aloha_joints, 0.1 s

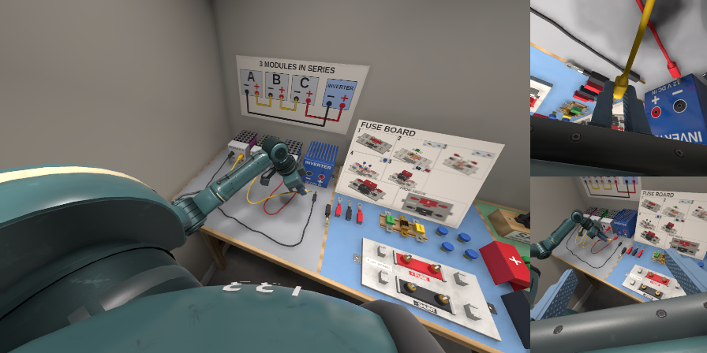R joints -23 64 84 128 -48 86 -11, 268 -326 480, 59 70 -40, 76 -65 -2, 110. L joints 30 27 -22 96 50 -85 -26, 532 174 96, 32 -40 -86, 79 61 1, 14. Torso joints 493. Base. Head 34 43. Camera 98 46 566, 61 40 -68, 55 -83 0
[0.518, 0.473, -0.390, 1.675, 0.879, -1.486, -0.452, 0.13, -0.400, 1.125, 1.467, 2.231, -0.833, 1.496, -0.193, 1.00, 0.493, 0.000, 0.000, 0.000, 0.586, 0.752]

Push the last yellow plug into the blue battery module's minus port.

[0.499, 0.485, -0.353, 1.697, 0.820, -1.481, -0.326, 0.00, -0.400, 1.124, 1.467, 2.231, -0.833, 1.497, -0.194, 1.00, 0.493, 0.000, 0.000, 0.000, 0.586, 0.752]
